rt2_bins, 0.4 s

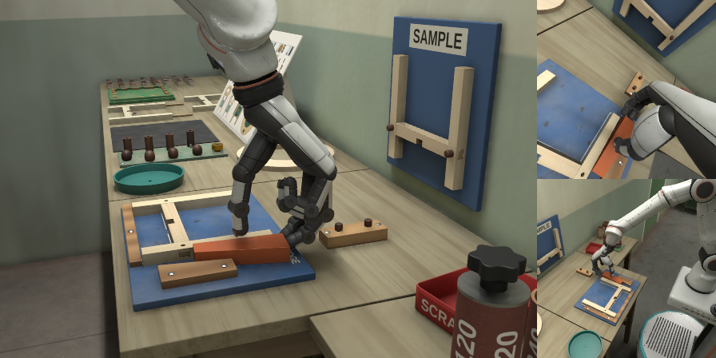R 565 184 44, -34 -2 -94, 94 4 -34, 54, tips 22 29 176, 34 105 178, 9 104 178, -14 57 94, -30 56 85. Base. Camera 394 -496 362, 23 91 -33, 97 -26 -2

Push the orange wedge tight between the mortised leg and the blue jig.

0 133 93 128 128 128 128 155 128 128 128 128 128 128 128 131 128 128 128 128 128 128 128 128 128 128
